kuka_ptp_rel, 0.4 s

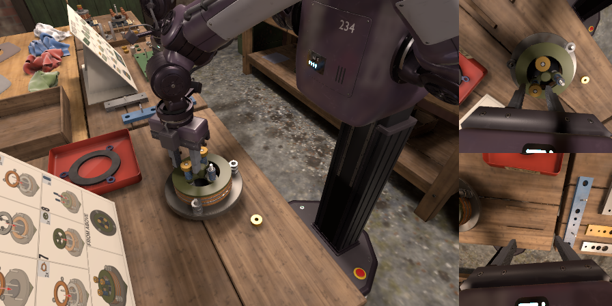R joints 147 60 -135 119 -84 25 -51, 408 -307 172, 0 1 -100, 18 -98 -1, 80. L joints 132 -2 -132 92 -45 40 -137, 483 -17 121, 0 0 -100, -62 78 0, 40. Torso joints 692. Base. Camera 574 424 537, -30 -68 -66, -90 44 -5

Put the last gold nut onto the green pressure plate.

R: PTP_REL {A1 -0.04, A2 -0.08, A3 0.03, A4 -0.01, A5 0.03, A6 0.02, A7 0.06}
L: PTP_REL {A1 2.79, A2 3.64, A3 2.68, A4 2.47, A5 -4.07, A6 1.45, A7 8.07}
